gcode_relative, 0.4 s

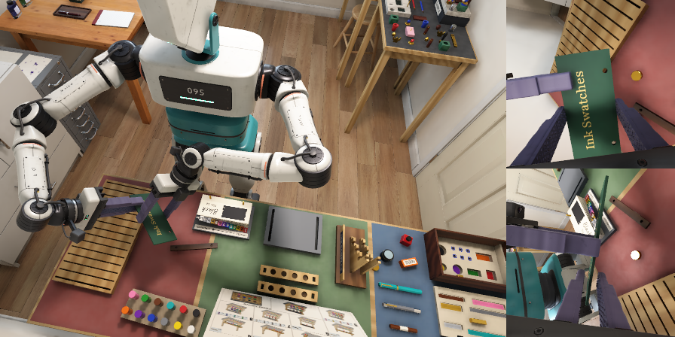R 417 -136 192, -52 56 -64, 44 -47 -77, 20. L 437 -79 178, 43 -48 -76, -52 56 -65, 79. Base. Camera 743 226 1032, -53 -4 -85, -16 99 5

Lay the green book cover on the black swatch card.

T1 G91 G1 X10.5 Y-13.8 Z12.6 A0.0 B-0.2 C0.2 S20.3
T2 G91 G1 X-0.3 Y0.4 Z-0.5 A0.0 B0.0 C0.0 S68.9
